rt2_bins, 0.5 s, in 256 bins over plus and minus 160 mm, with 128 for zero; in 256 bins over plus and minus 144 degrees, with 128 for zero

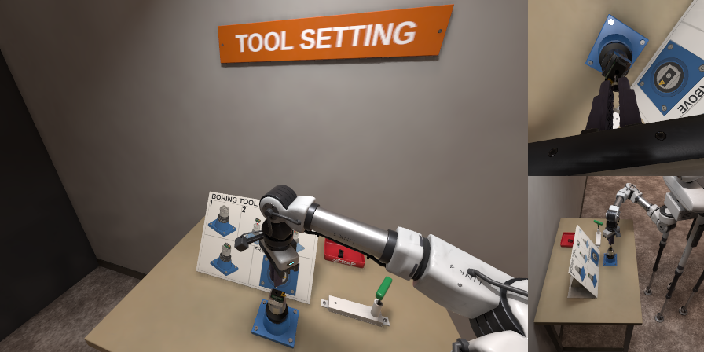R 622 -8 189, 0 0 -100, 88 48 0, 9. Base. Camera 262 5 636, 91 5 -41, 5 -100 0

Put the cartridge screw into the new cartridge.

0 128 127 125 128 128 128 255 128 128 128
